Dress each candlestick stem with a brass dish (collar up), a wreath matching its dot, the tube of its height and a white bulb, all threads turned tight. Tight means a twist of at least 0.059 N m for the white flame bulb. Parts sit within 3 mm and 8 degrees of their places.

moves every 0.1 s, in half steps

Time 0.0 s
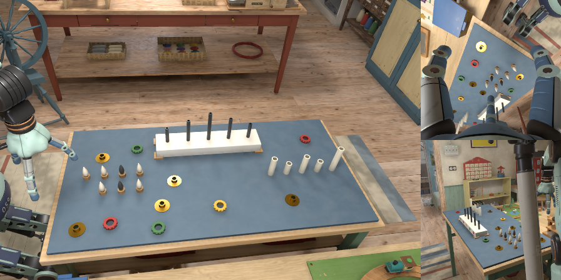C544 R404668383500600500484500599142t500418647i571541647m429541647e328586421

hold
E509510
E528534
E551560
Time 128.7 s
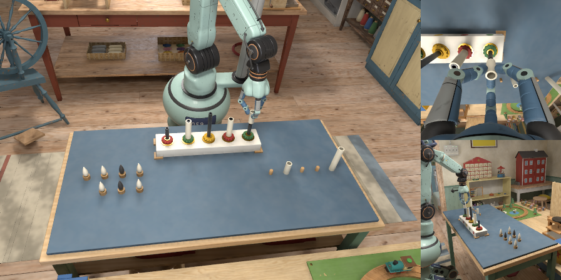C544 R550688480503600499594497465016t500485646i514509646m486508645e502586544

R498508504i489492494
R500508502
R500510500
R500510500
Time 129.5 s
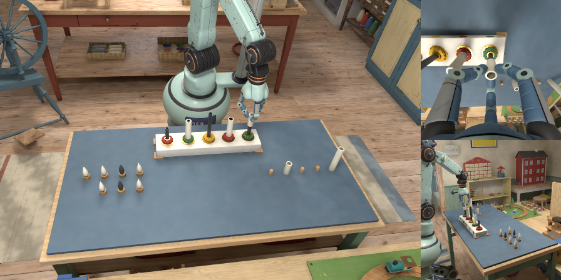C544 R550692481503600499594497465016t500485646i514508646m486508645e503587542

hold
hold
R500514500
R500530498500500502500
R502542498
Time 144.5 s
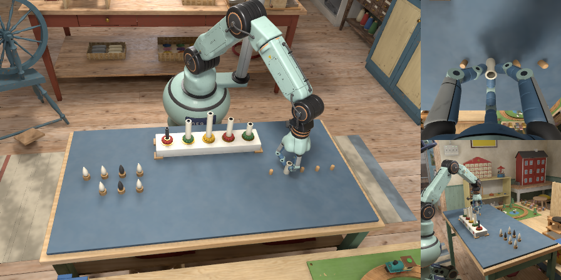C544 R585717445500600500594500465016t500484646i514508646m487508646e536611503

R498468500
R490446502
R474430505
R442428508
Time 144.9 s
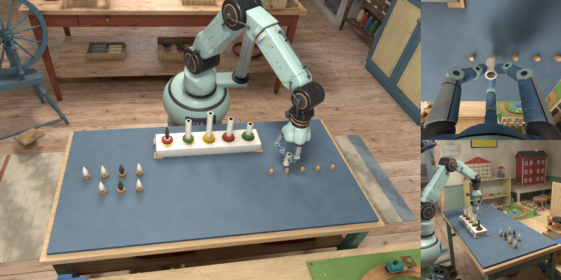C544 R581704446500600500594500465016t500484646i514508646m487508646e532607507

R412436511
R394448514
R389458516
R387466517
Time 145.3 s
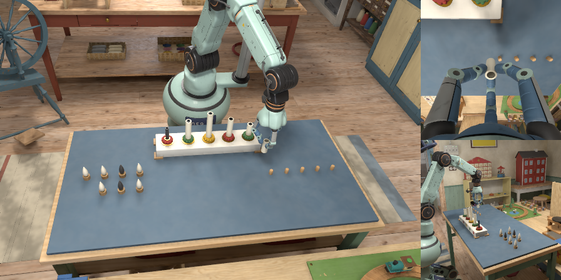C544 R558693449501600500594499465016t500484646i514508646m487508646e518596517

R387472517
R385474517
R383476517
R383480519
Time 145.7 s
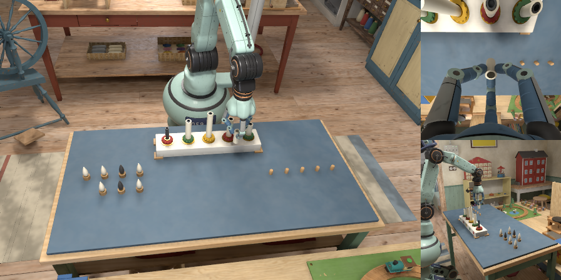C544 R532688453501600500594499465016t500484646i514508646m487508646e509590528

R385484519
R381484519
R381486519m511491494
R381488519
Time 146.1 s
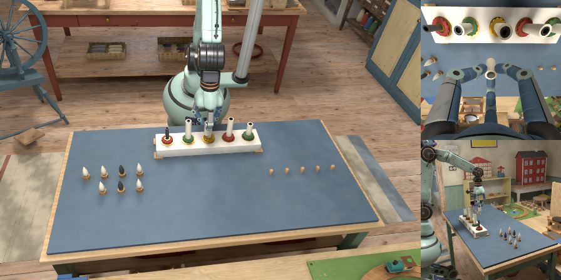C544 R506684458501600500594499465016t500484646i514508646m486508646e505588537

R381492521500500502500
R383496523
R387500525
R407510524500500502500
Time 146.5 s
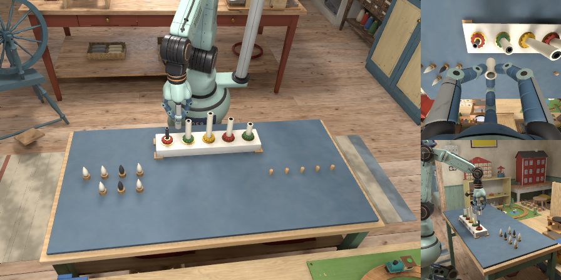C544 R482684463502600499594498465016t500484646i514508646m486507646e504587540

R429516521
R459516516
R482514509i488492493m513493493
hold
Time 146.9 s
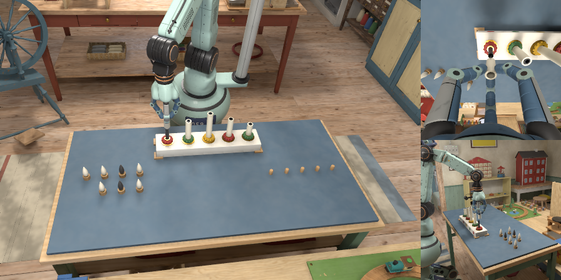C544 R474687466501600500594499465016t500484646i514508646m486508646e504587539

hold
R500500500
hold
hold
